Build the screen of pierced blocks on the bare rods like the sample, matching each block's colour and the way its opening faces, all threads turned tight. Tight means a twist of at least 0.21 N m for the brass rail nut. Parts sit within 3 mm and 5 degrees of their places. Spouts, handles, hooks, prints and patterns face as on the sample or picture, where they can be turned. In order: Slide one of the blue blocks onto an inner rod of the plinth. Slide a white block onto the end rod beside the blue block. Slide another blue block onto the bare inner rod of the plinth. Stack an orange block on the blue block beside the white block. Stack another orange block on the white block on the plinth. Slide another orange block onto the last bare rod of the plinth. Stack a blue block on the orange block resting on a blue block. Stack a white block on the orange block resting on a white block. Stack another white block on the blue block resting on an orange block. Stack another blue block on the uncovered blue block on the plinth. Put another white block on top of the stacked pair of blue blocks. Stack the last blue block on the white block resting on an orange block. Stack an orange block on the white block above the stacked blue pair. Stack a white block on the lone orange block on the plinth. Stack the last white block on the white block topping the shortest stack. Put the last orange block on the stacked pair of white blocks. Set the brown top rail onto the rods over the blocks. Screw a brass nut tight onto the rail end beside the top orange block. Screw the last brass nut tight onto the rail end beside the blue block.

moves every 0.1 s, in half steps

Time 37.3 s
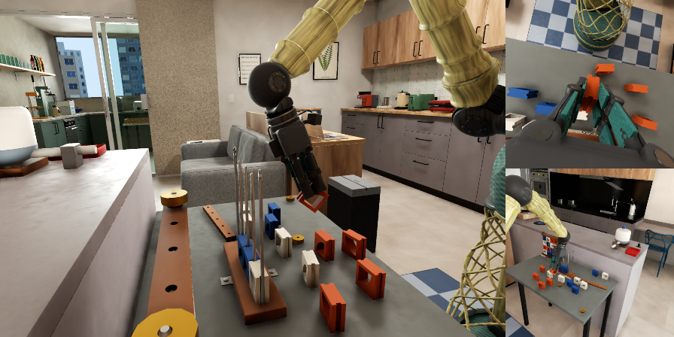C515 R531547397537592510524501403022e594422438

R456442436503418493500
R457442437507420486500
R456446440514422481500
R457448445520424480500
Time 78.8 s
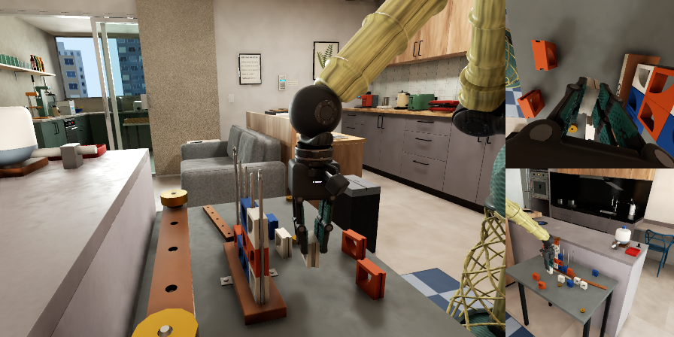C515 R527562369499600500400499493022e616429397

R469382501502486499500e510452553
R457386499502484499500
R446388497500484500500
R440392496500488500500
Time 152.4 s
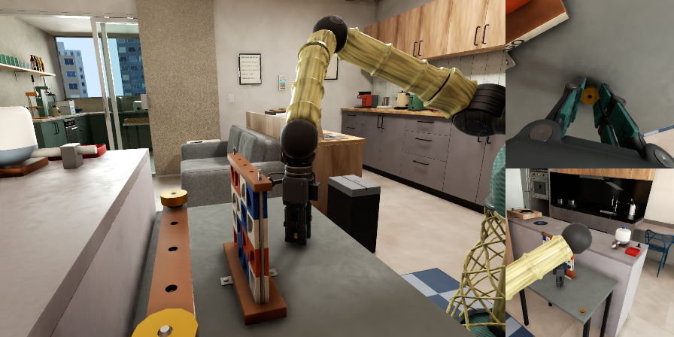C515 R527581408500600500543500590026e565456498

R502430499e523474528
R499406498500496500500e530466531
R485392495500482500500e527470530
R470392494502466499500e519482526
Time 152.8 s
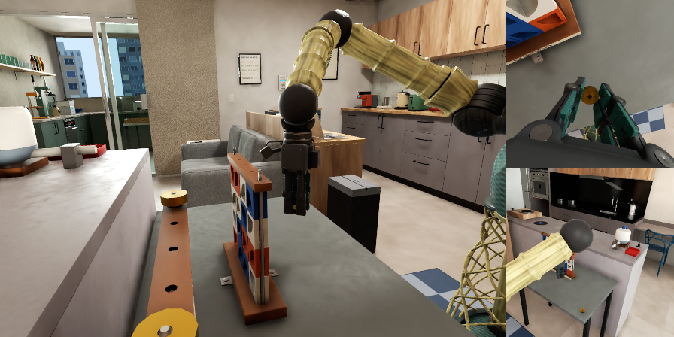C515 R525560407500600499535501594026e570451505

R454394492502448499500e509494518
R449394490500436500500e506498513
R451392494500430500500e505498508
R452394496501430502500e503498501
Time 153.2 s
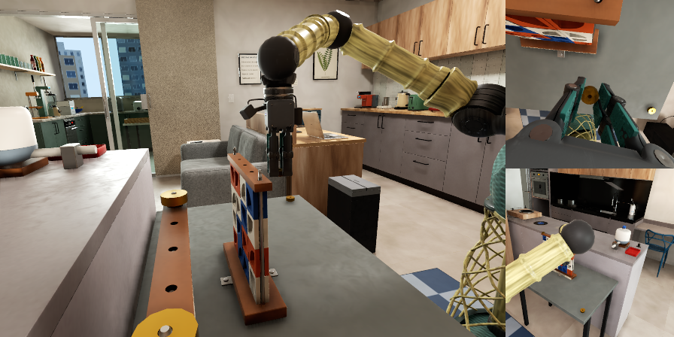C515 R515536406500600500488500599026e572450508

R440402489501432502500e495498484
R426414479501434502500e488500463
R418440470500444500500e481504445
R420464468501456502500e477510439
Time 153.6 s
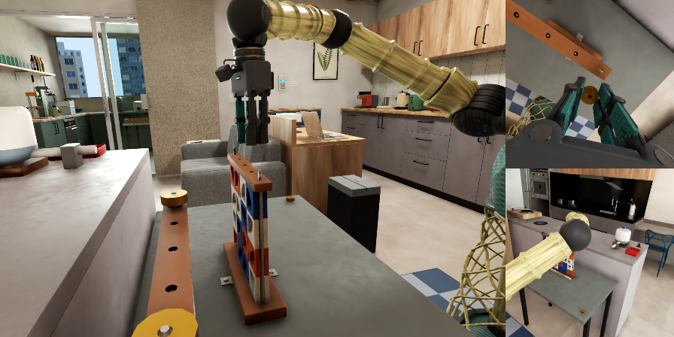C515 R499520402501600500446501584026e569451501

R438488474501474502500
R462506482499490503500
R483510489499496503500
hold
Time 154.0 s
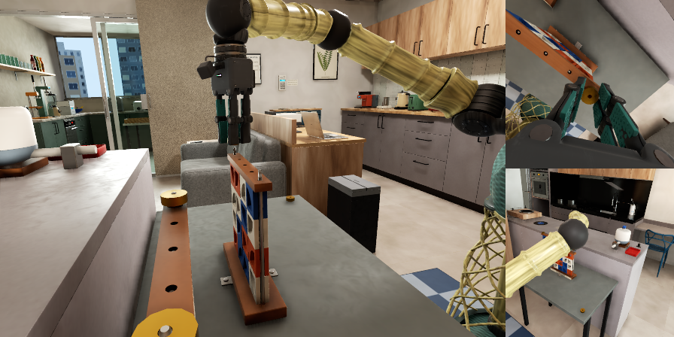C515 R492520398500600500439500579026e566453493

hold
hold
R500506500500502500500
R500510500
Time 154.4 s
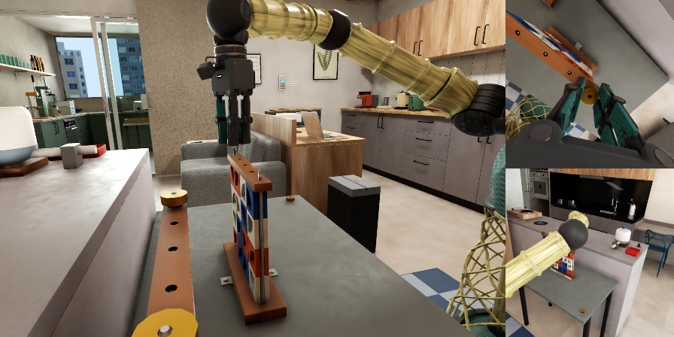C515 R492520398500600500439500580026e566453493

R500510500
R500508500
R502508499
R502512499
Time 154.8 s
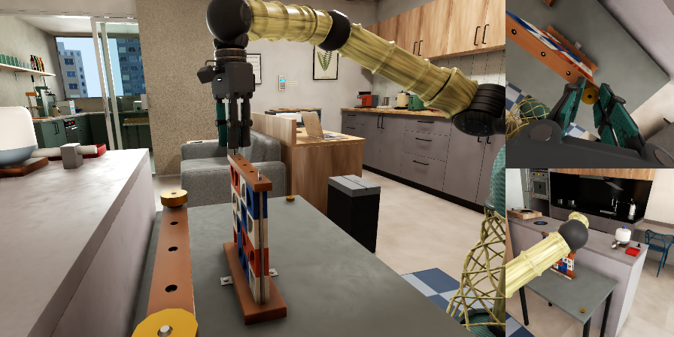C515 R492522398500600500440500580026e565454493

hold
hold
hold
hold
hold
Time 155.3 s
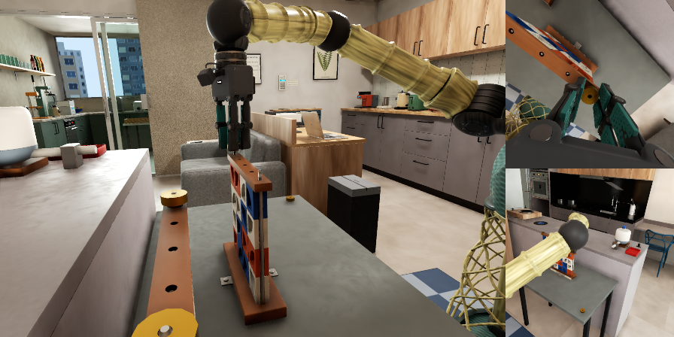C515 R492523398500600500440500580026e565454493

R500504500
R502508499
R502510499
R502508499500506500500
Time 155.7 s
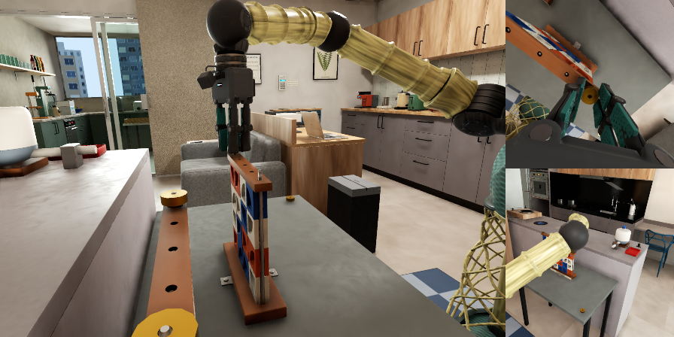C515 R492524399500600500440500580026e565454493

R502504499500544500500
R499504498500586500500
R499504498500604500500e512474482
R500504500500608500500
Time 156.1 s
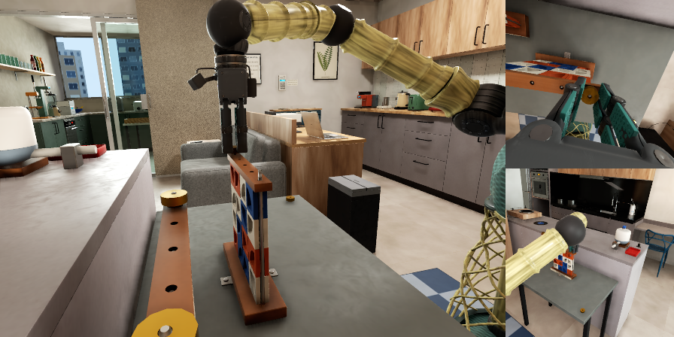C515 R492524399500600500487500599026e567451491

R500504500500608500500
R500504500500608500500
R502504499500610500500e520466475
R502502499502612499500
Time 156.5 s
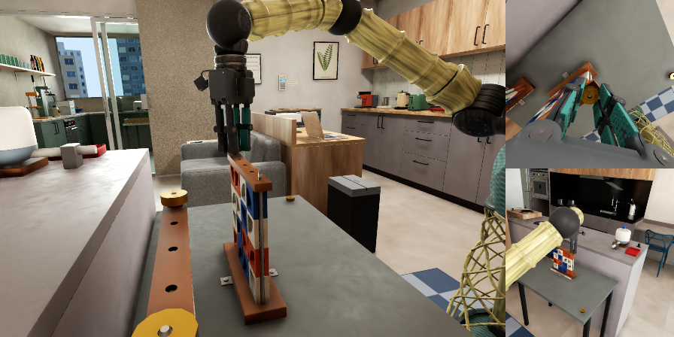C515 R492524399500600500563500577026e571444486

R502502499502612499500
R502502499501612502500e524462468
R502502499501614502500
R502502499500614500500
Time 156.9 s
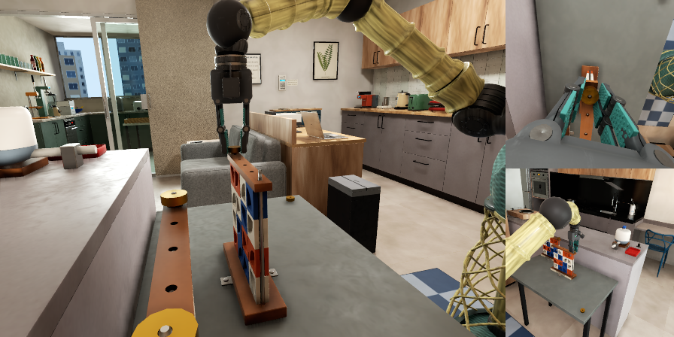C515 R492524399500600499600500494026e575436479

R502502499500614500500
R502502499502616499500
R502502499502618499500e532466446
R502502499502618499500
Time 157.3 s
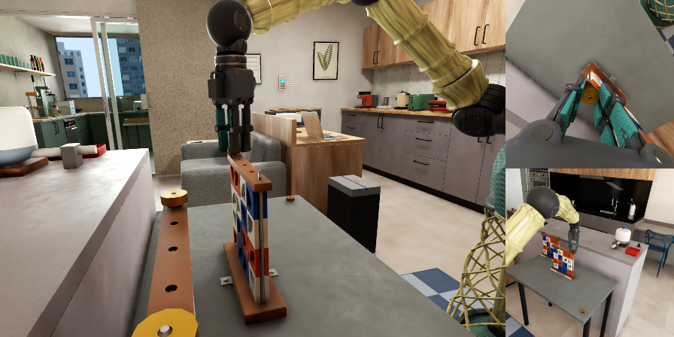C515 R492524399500600499560500420026e582429468

R502502499500618500500
R502502499502620499500
R502502499502620499500e535476432
R502502499502618499500
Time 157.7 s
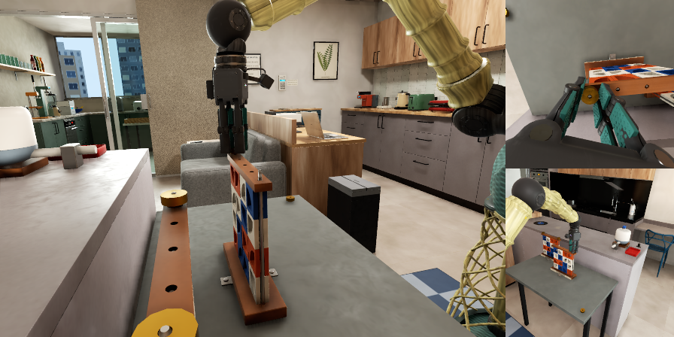C515 R492524398500600499475499403026e589423454

R502502499500618500500
R502502499503618501500
R502500499503618501500e533494426
R502500499502620499500
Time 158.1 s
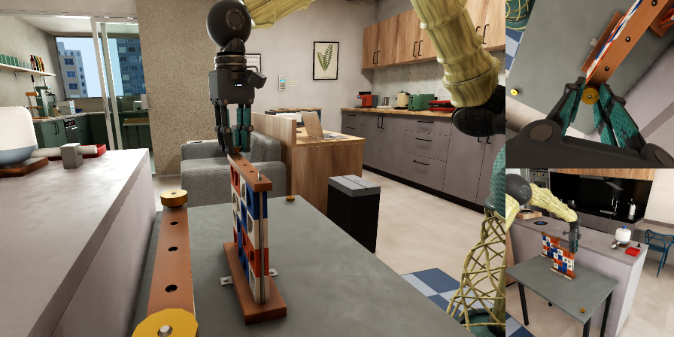C515 R492524398500600499409500458026e595421439

R503502501500620500500
R500502500502620499500
R500502500502618499500
R500502500503618501500
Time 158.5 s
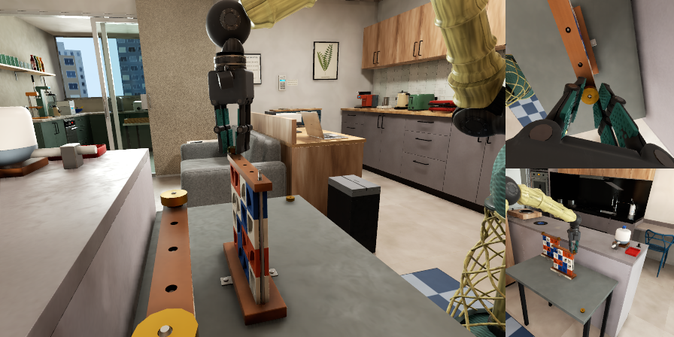C515 R492524398500600499410501544026e601423422

R500502500503618501500e524522430
R500502500502620499500
R498502501502608499500
R498502501503564501500
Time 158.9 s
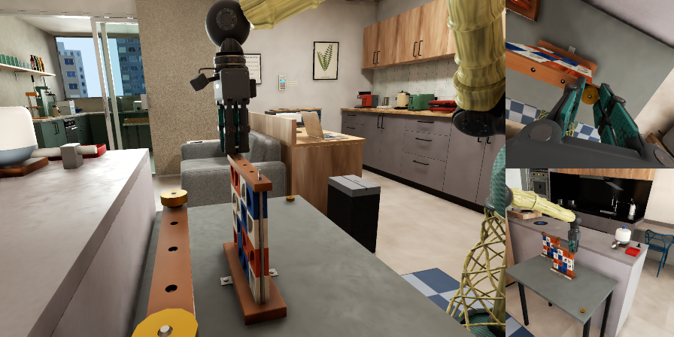C515 R492524398501600499470501595026e605429408

R500502500503522501500
hold
hold
R500502500501498502517
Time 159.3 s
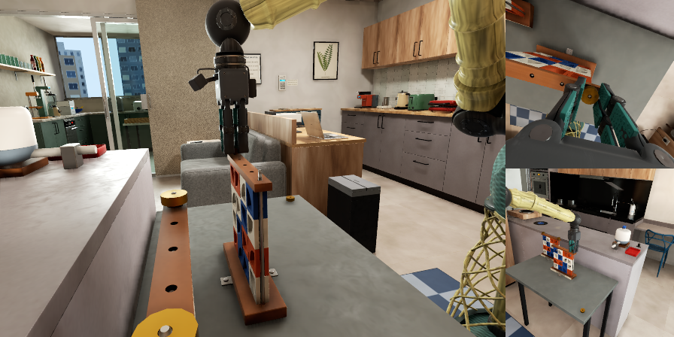C515 R492524398500600500474500597026e605430406

hold
R501502502
hold
R500502500500488500500
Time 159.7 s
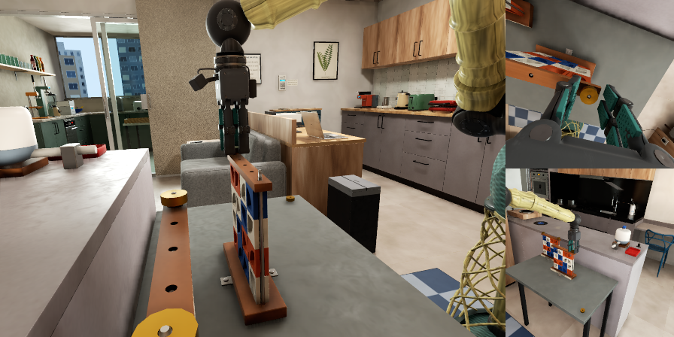C515 R492524398500600500472500596043e606430406

R502502499500446500500
R503502498500404500500
R503500501499384498500
R502502499499380498500
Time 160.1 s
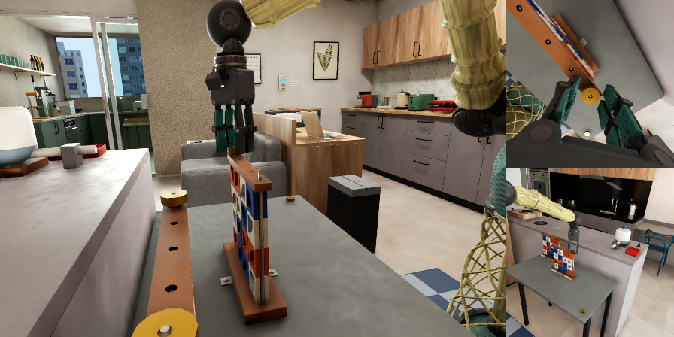C515 R492524398500600500417500556043e603426415

R500502500500380500500e477474579
R502502499500382500500
R502498499498382501500
R502500499498380501500
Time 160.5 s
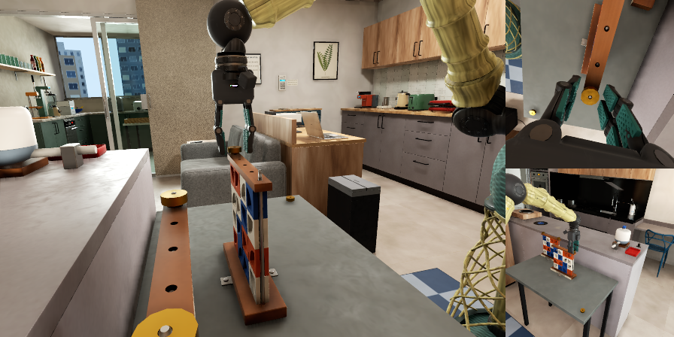C515 R492524398499600500405499470043e598422432

R502500499500382500500
R500502500499382498500
R500502500499382498500e468506583
R501502502500382500500
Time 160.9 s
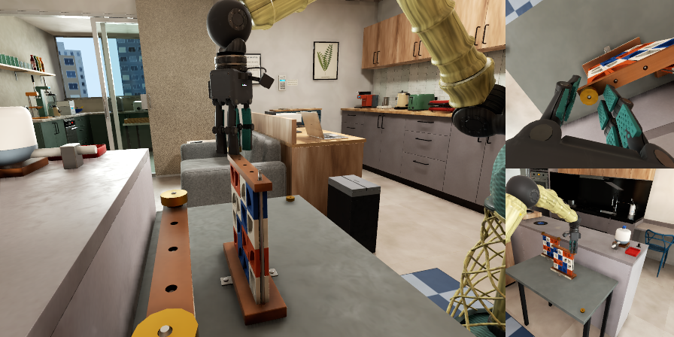C515 R492524398500600500463500407043e591422448

R501502502500382500500
R502502499500382500500
R500502500500380500500e466524572
R500502500500380500500
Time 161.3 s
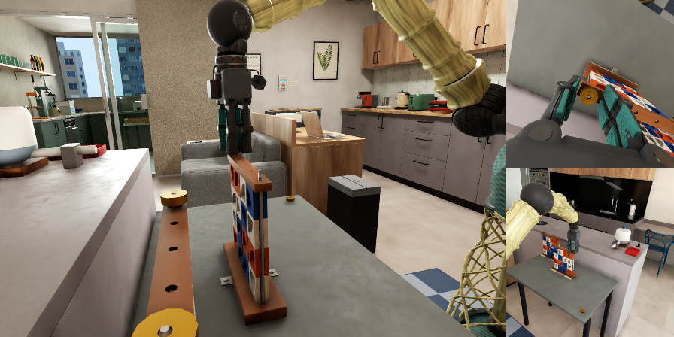C515 R492524398500600500549500413043e585426463

R498502501500382500500
R502502499500382500500
R502502499500382500500e469536556
R500502500500382500500
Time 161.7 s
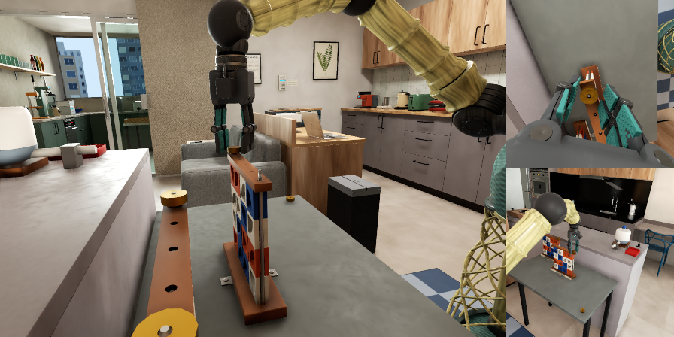C515 R492524399499600500599501483043e578433475

R498504501499384498500
R501502497499386498500
R503502498500386500500e476534537
R502500499500388500500
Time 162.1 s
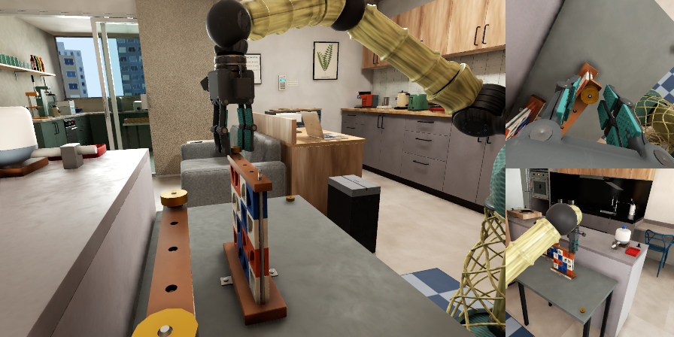C515 R492524399500600500577500563043e572441484

R500502500500390500500
R501504497500390500500e481534526
R501502497500392500500
R502502499500392500500
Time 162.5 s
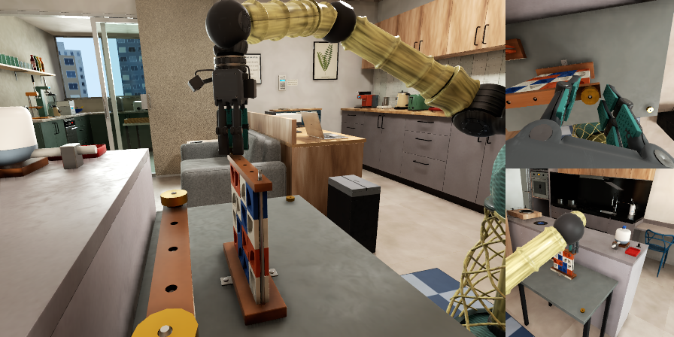C515 R491524399500600500507500600043e568449489

R502500499500392500500
R502502499500392500500e486530519
R502500499499410498500
R500502500499450498500
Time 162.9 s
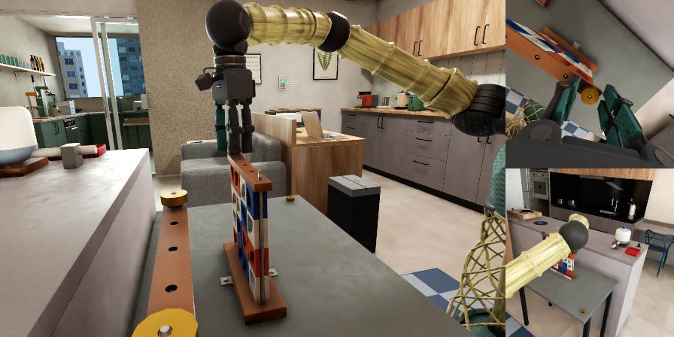C515 R492524399501600500441500581043e565455493

hold
hold
hold
R500502500500500500477
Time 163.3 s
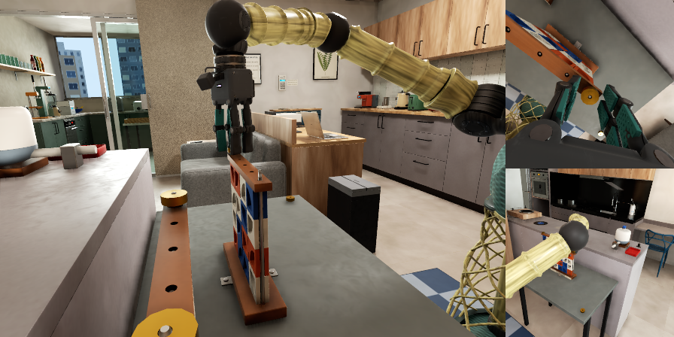C515 R492524398500600500439500579043e564455493

hold
hold
hold
R503500498501516502500
